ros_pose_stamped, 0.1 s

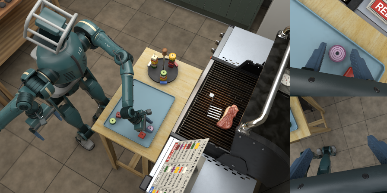R 303 -361 285, 29 -1 -96, 0 -100 1, 110. L 635 -9 38, 50 29 -82, 51 -86 0, 49. Base. Camera 943 -515 1453, -27 40 -87, 83 56 0
right_pose: {position: {x: 0.3032, y: -0.3613, z: 0.2847}, orientation: {x: 0.989, y: 0.002, z: 0.149, w: 0.004}}
right_gripper: {position: 0.1100}
left_pose: {position: {x: 0.6350, y: -0.0089, z: 0.0378}, orientation: {x: -0.919, y: -0.252, z: -0.291, w: 0.080}}
left_gripper: {position: 0.0489}
base: {forward: 0.0000, left: 0.0000, turn_left: 0.000}

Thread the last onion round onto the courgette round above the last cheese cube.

right_pose: {position: {x: 0.3034, y: -0.3614, z: 0.2848}, orientation: {x: 0.989, y: 0.002, z: 0.149, w: 0.004}}
left_pose: {position: {x: 0.6350, y: -0.0089, z: 0.0248}, orientation: {x: -0.920, y: -0.251, z: -0.291, w: 0.080}}
